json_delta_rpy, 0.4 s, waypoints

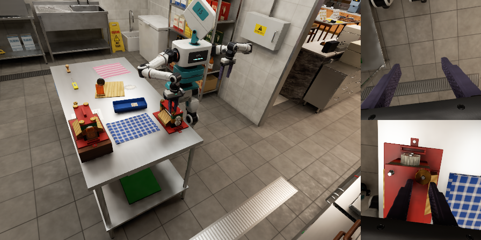R 466 -429 153, 0 0 -100, -3 -100 0, 32. L 372 126 266, 0 0 -100, -1 100 0, 80. Base. Camera 1410 -1068 1005, -62 47 -63, 54 84 10

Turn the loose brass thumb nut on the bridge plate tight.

{"right": {"position": {"x": 38.9, "y": -2.9, "z": -0.4}, "rotation": {"roll": 0.1, "pitch": 0.5, "yaw": 3.2}}, "left": {"position": {"x": 0.5, "y": -0.5, "z": -0.2}}, "base": {"forward": 0.0, "left": 0.1, "turn_left": 0.0}}
